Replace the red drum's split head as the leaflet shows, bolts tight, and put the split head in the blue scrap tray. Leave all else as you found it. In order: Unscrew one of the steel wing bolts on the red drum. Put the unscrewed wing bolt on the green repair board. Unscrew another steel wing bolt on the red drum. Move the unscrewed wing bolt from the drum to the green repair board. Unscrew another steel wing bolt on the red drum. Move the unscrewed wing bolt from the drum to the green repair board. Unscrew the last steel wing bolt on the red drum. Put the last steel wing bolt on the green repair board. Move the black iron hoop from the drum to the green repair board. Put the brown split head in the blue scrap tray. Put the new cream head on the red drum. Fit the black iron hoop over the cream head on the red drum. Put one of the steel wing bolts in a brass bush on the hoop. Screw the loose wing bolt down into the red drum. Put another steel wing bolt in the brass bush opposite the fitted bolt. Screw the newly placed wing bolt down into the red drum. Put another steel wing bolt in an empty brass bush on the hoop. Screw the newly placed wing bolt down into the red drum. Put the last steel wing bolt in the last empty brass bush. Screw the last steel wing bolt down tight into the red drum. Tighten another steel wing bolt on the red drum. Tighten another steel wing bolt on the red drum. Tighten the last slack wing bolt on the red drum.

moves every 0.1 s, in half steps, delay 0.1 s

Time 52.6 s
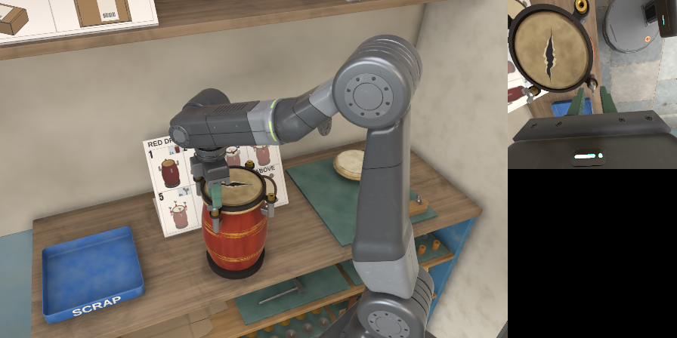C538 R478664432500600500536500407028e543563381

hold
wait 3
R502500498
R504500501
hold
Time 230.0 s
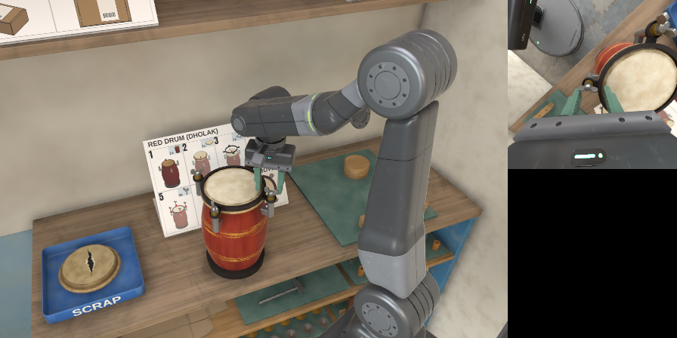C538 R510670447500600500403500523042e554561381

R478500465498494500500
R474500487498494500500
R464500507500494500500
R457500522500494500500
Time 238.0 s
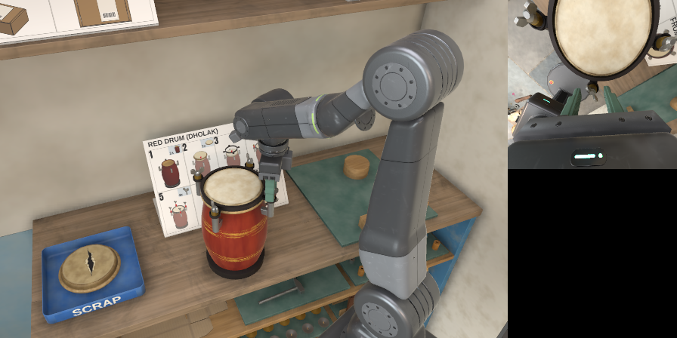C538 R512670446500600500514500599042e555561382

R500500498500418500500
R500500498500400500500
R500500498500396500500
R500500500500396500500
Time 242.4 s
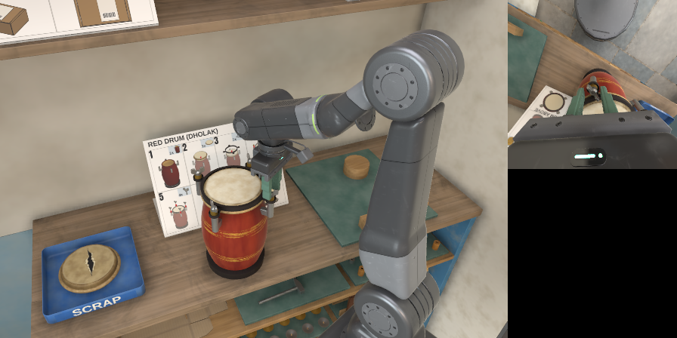C538 R512669446501600500444501417030e556561381

R500468498
R491478504500494500500
R473490513500482500500
R444498523500466500500
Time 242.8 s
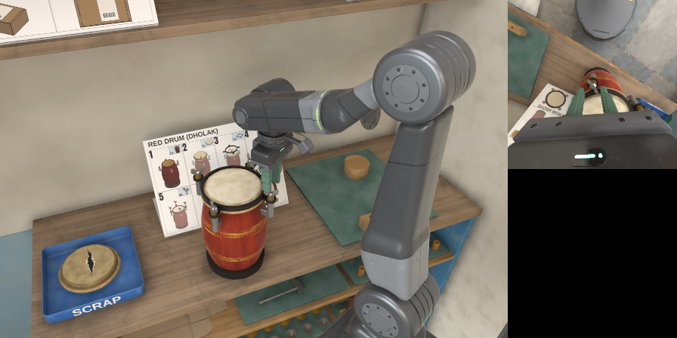C538 R511664446500600500447501415030e556561380

R413502537500450500500
R395502546500438500500
R390502547500434500500
R393500546500436502500
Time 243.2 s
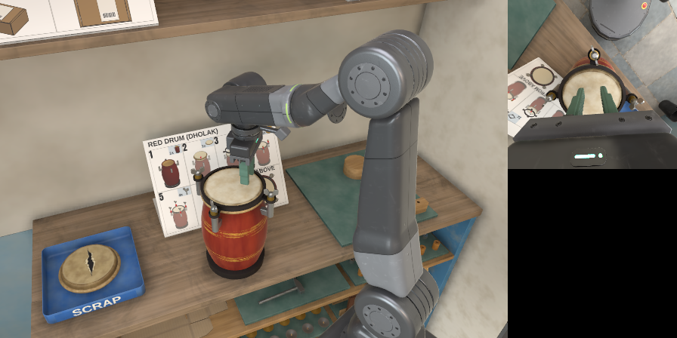C538 R491664455501600500484500401030e541565391

R400500543500440502500
R415500536500448502500
R433500527502458500500
R453498519502470500500
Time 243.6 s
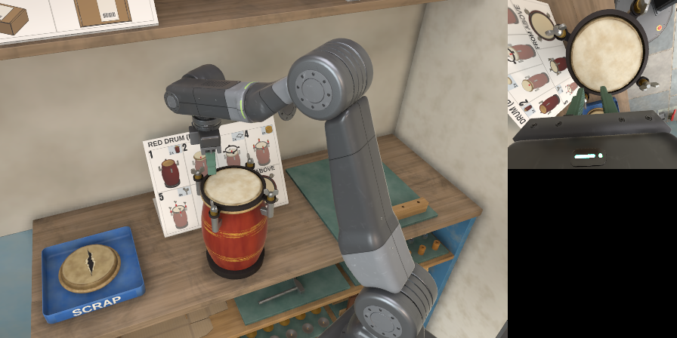C538 R471664464501600500527500404030e527572400

R471498512500482502500
R486500507500492502500
R496500501
hold
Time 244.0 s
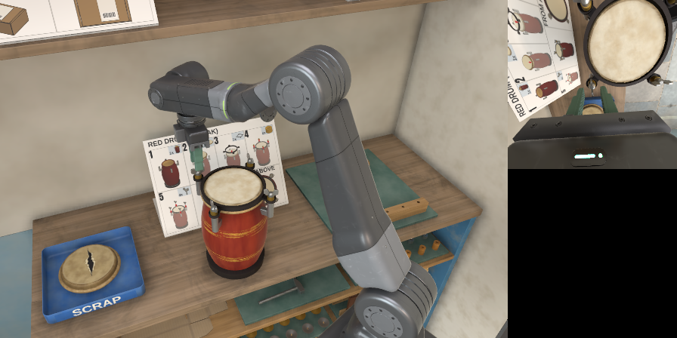C538 R465664466500600500538500408030e524575402

hold
hold
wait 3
R504498499
hold
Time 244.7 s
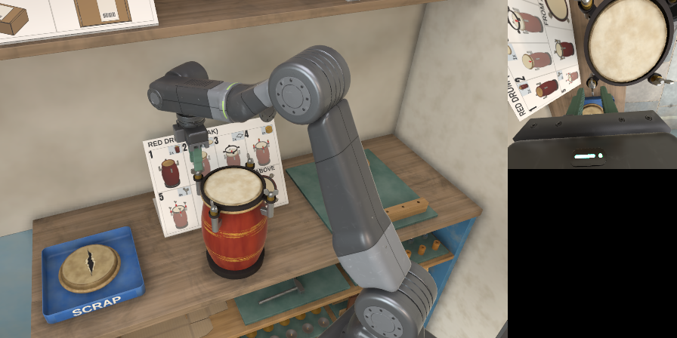C538 R465664466500600500538500407030e524574401

hold
hold
R502512500500498500496
R504526501
R504528501
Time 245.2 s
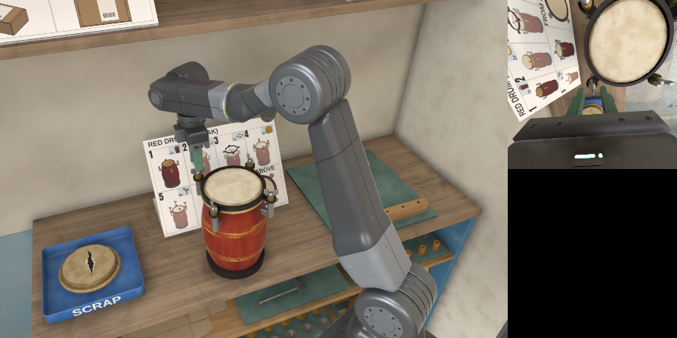C538 R465666466500600500539500408030e523575402

R504522499
R502512498
R502504498500500500492
hold
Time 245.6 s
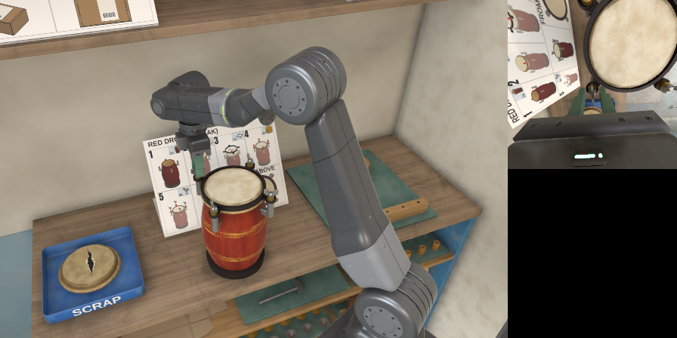C538 R465670466500600500539500408018e522576403

R502500498500500500492
hold
R500500498500500500495
hold
R500500498502508500495
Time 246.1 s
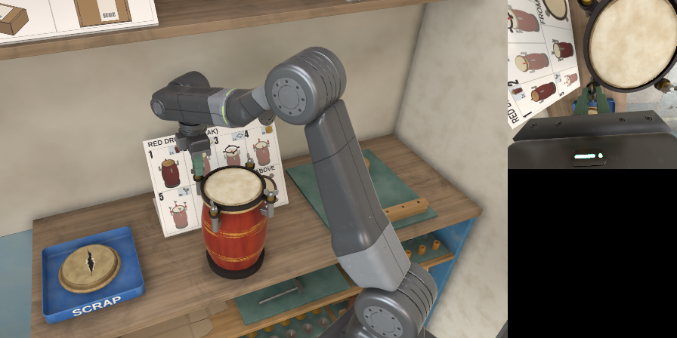C538 R465670466500600500539500408013e522576403

R502500498502544500500
R502500498500584500500
R502500498500602500500
R502500498500604500500
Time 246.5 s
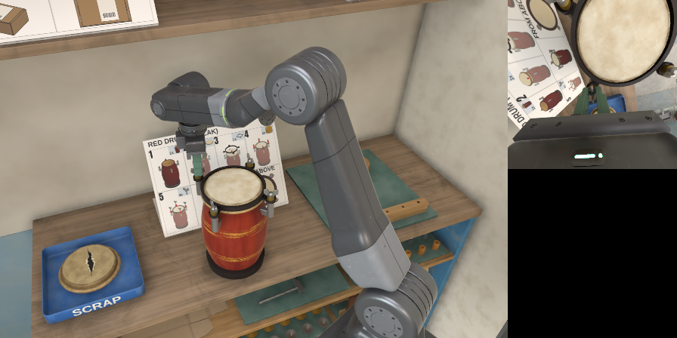C538 R465670466501600500497500400013e522576403

R502500500500604500500
R502500500500604500500
R502500500500606500500
R502500500502606500500
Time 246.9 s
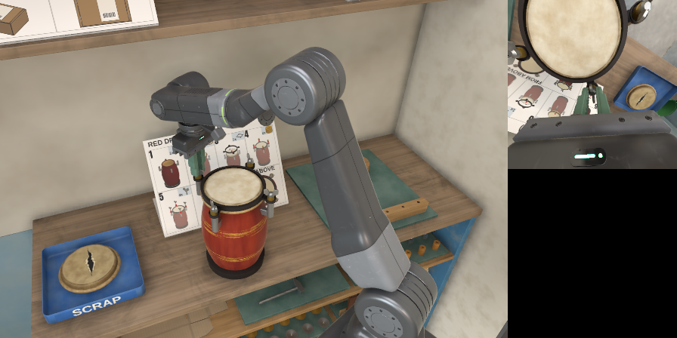C538 R465670466501600500428500431013e522576403

R502498500502606500500
R502498498500598500500
R504498499500562500500
R504498499500524500500
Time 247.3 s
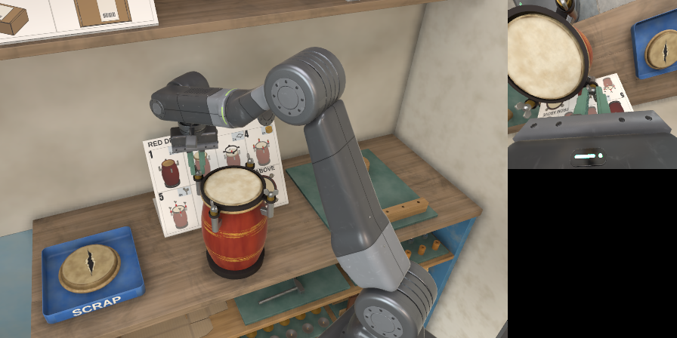C538 R465670466500600500400500495013e522576403

hold
hold
R504498499500504500517
hold
hold
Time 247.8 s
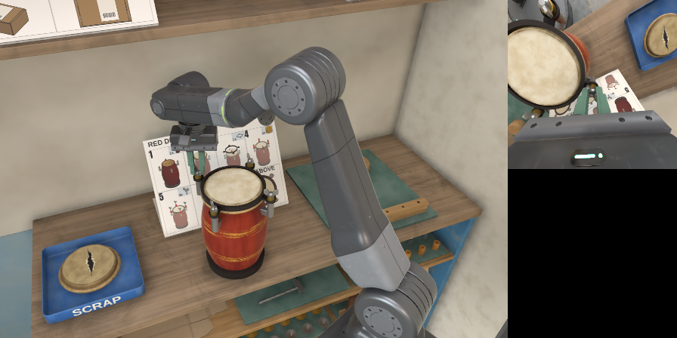C538 R465670466500600500400500500013e522576403

hold
hold
hold
R500492500
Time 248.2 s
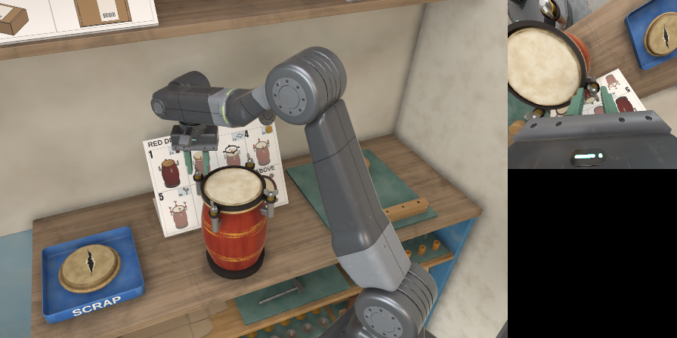C538 R465670466500600500400500501030e523576403

R500476498
R502466498
R502468498500500500497
R512478502500496500500
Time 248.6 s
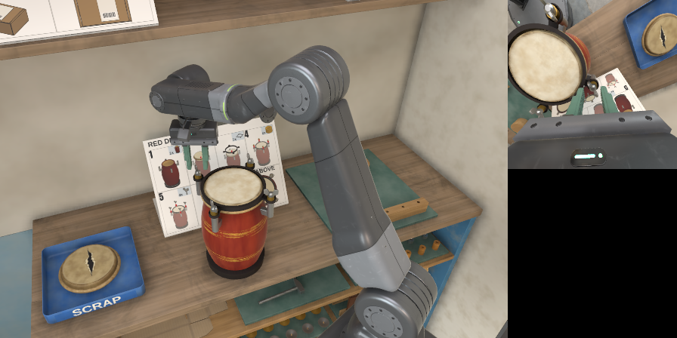C538 R465665466500600499400500501030e524575402

R529490510500488500500
R555496521500478500500
R583500531500466500500
R599500536500462500500
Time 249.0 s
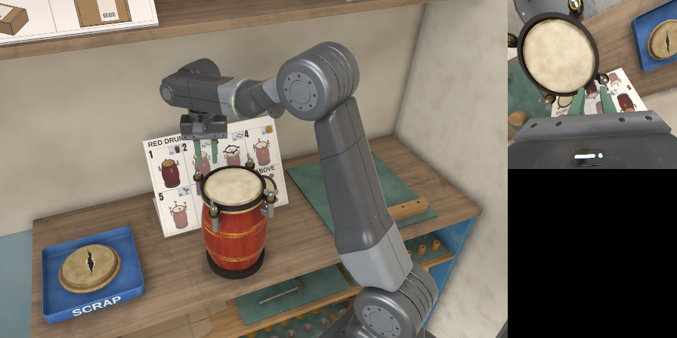C538 R476664471500600500401500485027e530572402

R599500534500462500500
R585500532500466500503
R569500524502472500500
R550500516502480498500
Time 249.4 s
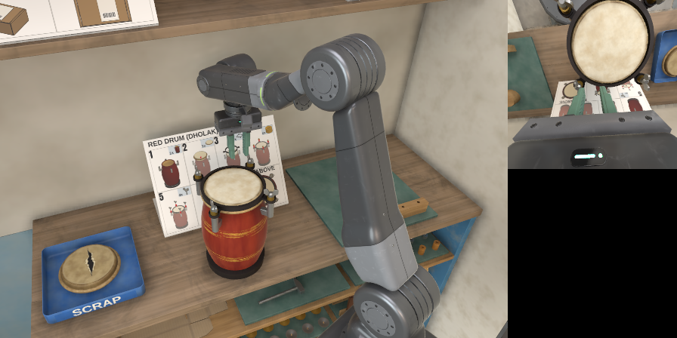C538 R495664478500600500408500460030e538570404

R533498509500488498500
R515498505500494500500
R506498501
hold
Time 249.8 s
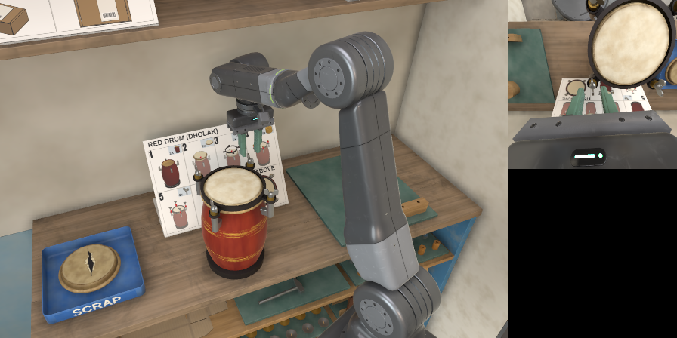C538 R499664480500600500411500455030e539570404

hold
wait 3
R501512496500500500496
R501526496
R500530498
